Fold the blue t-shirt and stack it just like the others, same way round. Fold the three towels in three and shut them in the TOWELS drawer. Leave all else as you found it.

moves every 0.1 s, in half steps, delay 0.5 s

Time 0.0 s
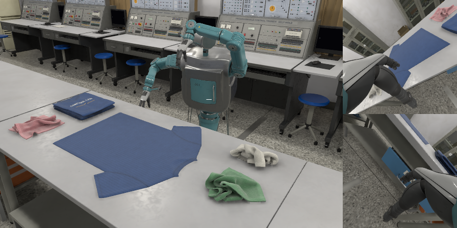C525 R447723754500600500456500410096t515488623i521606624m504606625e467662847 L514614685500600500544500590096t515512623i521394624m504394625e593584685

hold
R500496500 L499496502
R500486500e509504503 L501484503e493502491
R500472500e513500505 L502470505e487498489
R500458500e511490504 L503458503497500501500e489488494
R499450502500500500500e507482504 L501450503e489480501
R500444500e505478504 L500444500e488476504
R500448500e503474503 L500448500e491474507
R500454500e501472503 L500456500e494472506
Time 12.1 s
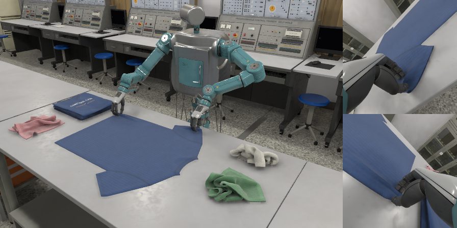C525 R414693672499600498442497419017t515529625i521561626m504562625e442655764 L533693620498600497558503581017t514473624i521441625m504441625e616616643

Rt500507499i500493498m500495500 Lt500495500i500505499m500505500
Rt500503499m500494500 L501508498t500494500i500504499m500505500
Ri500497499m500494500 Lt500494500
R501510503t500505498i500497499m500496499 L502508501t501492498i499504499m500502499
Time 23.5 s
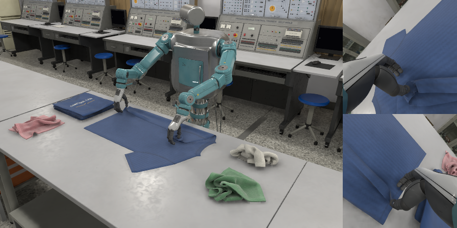C525 R419688682519595526445532423041t515519624i521575625m504575625e439649758 L503689582505600507558491581041t515481624i521425625m505425625e571619640

R489464483489500509500 L495460496495500502500
R488462485489500507500 L496460499497500503500
R491462489490500505500 L498460499497500503500
R493464489492500506500 L498462499
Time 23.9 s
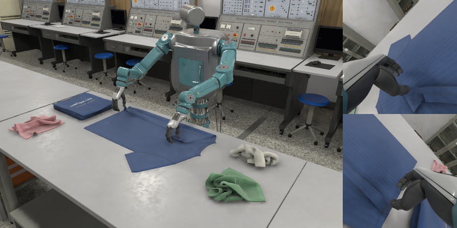C525 R415684676509599513443515419041t515519624i521575625m504575625e439650759 L501684579501600501558499581041t515481624i521425625m505425625e573618639

R493468489494500504500e491488497 L498466499497500501500
R496480494497500503500e492490499 L500480500
hold
hold
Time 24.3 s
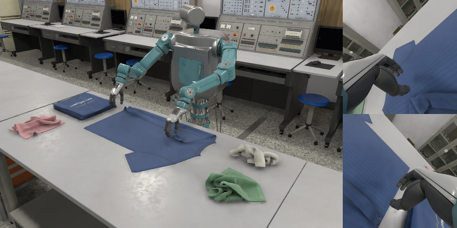C525 R413676673503600504442505419041t515519624i521575625m504575625e438648759 L500676578498600497558503581041t515481624i521425625m505425625e575613638

hold
R509504516503500499500 L510504514503500499500
R521510531 L521510526503500497500
R527512539503500497500 L528512531505500498500
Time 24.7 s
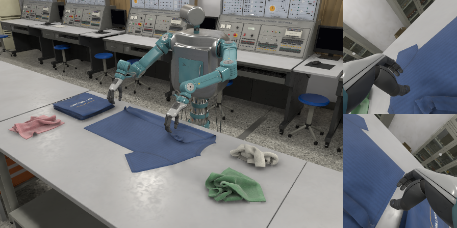C525 R412670671500600500442500418041t515519624i521575625m504575625e436647758 L500670578497600496558505581041t515481624i521425625m505425625e577611637

R529514540504500495500 L528512531506500496500
R527514539506502496500 L527514533506500496500
R527516539505502498500 L527516533506500496500e532496498
R527518539505500498500 L529520533508500496500e530496500
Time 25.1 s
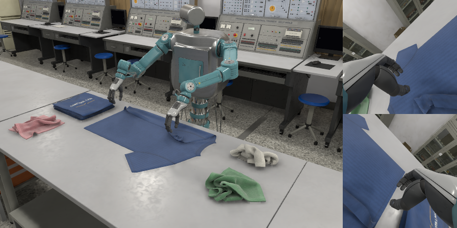C525 R415672675501600501442502418041t515519624i521575625m504575625e436648761 L502672582498600497558503581041t515481624i521425625m505425625e580611637

R527520539506500496500 L529520533508500496500
R525522538506500496500 L529522533506500494500
R525526538508500496500 L527528533506500494500
R526534536508500496500 L526536534508502496500
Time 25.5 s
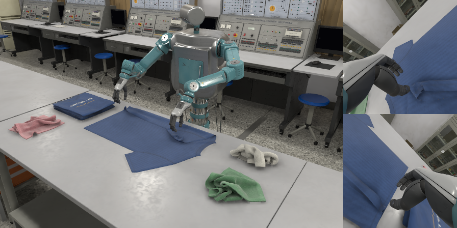C525 R420674683503600504441505419041t515519624i521575625m504575625e437652768 L508674588501600501558499581041t515481624i521425625m505425625e587611636

R524540536506500496500 L528540535508500496500
R522540533506500496500 L525542532506500496500
R518538527506500496500 L521540526506500496500
R510528514506500496500 L510530514
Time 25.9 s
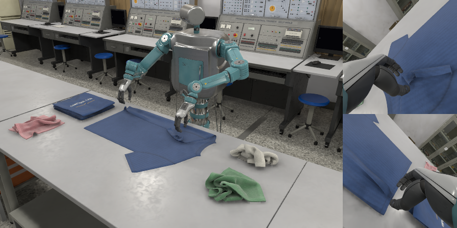C525 R425679691506599508442510419041t515519624i521575625m504575625e438654775 L514679595504600505558493581041t515481624i521425625m505425625e593612637

R501516503 L501518503503500499500
R494508492 L489508494
R489506483 L481504487500500500500
R486502478 L476502483497500501500
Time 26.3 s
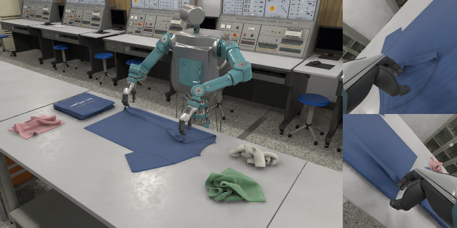C525 R431688698509599513442516420041t515519624i521575625m504575625e441657782 L520689602507599510558487581041t515481624i521425625m505425625e597615638

R483500475 L475502481
R481502475 L472502478497500501500e465498498
R480502472 L466502476
R480500472 L464500475497500501500
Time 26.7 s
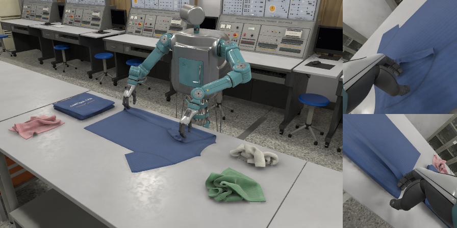C525 R429690697510599514442517420041t515519624i521575625m504575625e441657780 L518690601508599511558487580041t515481624i521425625m505425625e594616638

R480500472 L466500476497500503500
R480500472 L468500476
R480500472 L467500478497500501500
R481500475 L469500481497500501500
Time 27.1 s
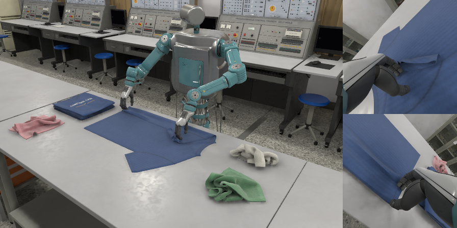C525 R425690691510598514442517420041t515519624i521575625m504575625e441656775 L510691596507599510558488581041t515481624i521425625m505425625e587617638

R483500475 L472500482497500501500
R484500478497500501500 L476500483497500501500
R486500480 L479500487497500503500
R487500483497500503500 L481500487495500502500
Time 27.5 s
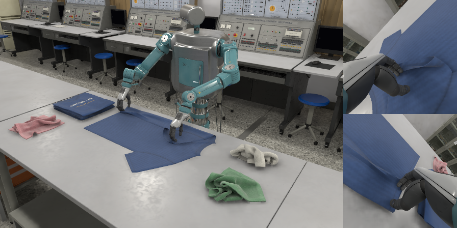C525 R421690685510598514442517420041t515519624i521575625m504575625e440655769 L503691591506600508558490581041t515481624i521425625m505425625e578618639

R487498483497500503500 L485498488
R489496483495500502500 L486496491497500503500
R490494486492500504500 L488494492497500503500
R493488489492500506500 L491488495
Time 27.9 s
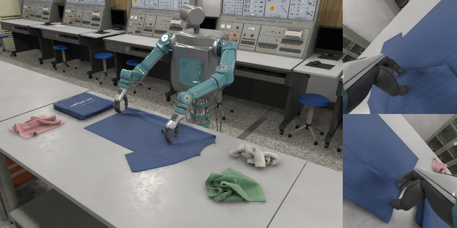C525 R418690681510599513442516420041t515519624i521575625m504575625e440653764 L499691588504600507558492581041t515481624i521425625m505425625e571619640

R493482491494500506500 L493482496497500501500
R493478491494500506500 L496476494497500503500
R494476492492500504500 L496474494497500503500
R494474492492500504500 L495472496497500501500
